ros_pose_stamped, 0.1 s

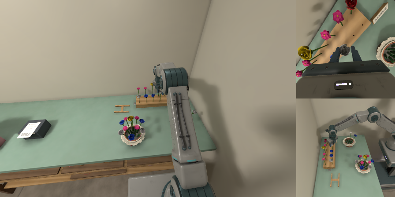R 732 -32 143, 16 -15 -98, -71 -71 -1, 36. Base. Camera 7 142 737, 74 -7 -67, -10 -100 0
pose: {position: {x: 0.7324, y: -0.0323, z: 0.1431}, orientation: {x: 0.918, y: -0.381, z: 0.102, w: 0.037}}
gripper: {position: 0.0355}
base: {forward: 0.0000, left: 0.0000, turn_left: 0.000}

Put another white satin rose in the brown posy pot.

pose: {position: {x: 0.6942, y: -0.0391, z: 0.1667}, orientation: {x: 0.908, y: -0.395, z: 0.128, w: 0.051}}
gripper: {position: 0.0298}
base: {forward: -0.0002, left: 0.0000, turn_left: 0.000}
